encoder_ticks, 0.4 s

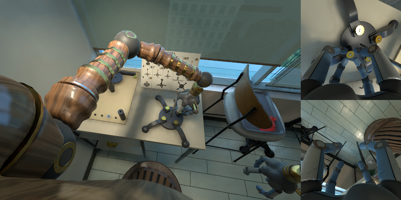R joints 107 89 -128 135 60 -65 -55, 304 -500 933, 0 0 -100, 0 100 0, 80, tips 0 -50 179, 50 0 179, 0 50 179, -50 0 179. L joints 8 84 -114 88 94 -80 55, 557 -42 938, -20 23 -95, -88 39 28, 32, tips 0 26 178, 26 0 179, 0 -26 178, -25 0 178. Torso joints 471. Base. Camera 102 18 1703, 52 17 -84, 31 -95 0
3265,3055,586,3579,2727,1310,1423,80,0,-50,179,50,0,179,0,50,179,-50,0,179,2137,3002,747,3050,3119,1134,2675,32,0,26,178,26,0,179,0,-26,178,-25,0,178,471,0,0,2048

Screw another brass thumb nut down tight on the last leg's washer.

3265,3055,587,3580,2728,1310,1423,79,0,-50,179,50,0,179,0,50,179,-50,0,179,2134,3010,739,3051,3126,1145,3165,33,0,26,178,27,0,179,0,-27,178,-26,0,178,471,0,0,2048
